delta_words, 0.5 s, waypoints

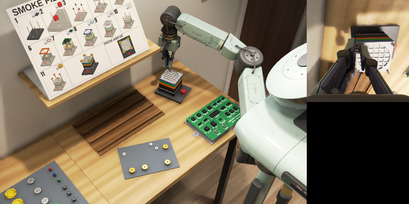R 75 1033 1261, 0 100 0, 85 0 -53, 7. Base. Camera 1164, 0 71 70, 100 -1 0

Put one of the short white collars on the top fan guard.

R down 15 close 2 B500500500
